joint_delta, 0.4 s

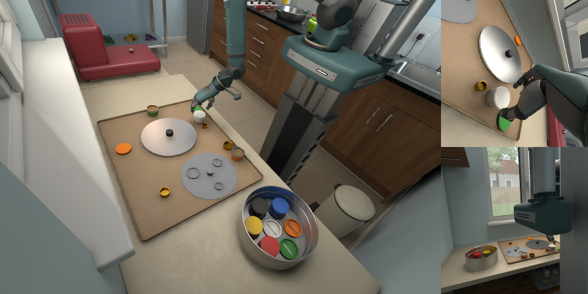R joints 30 63 129 -52 -30, 411 -210 77, -4 -32 -95, 99 -12 0, 38, tips 15 11 124, 15 83 125, 6 44 74. Torso joints 827. Base. Camera 815 434 626, -46 -53 -71, -83 54 14

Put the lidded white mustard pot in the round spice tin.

R498554462480488499t500500500i500499500m500500500 B500500500
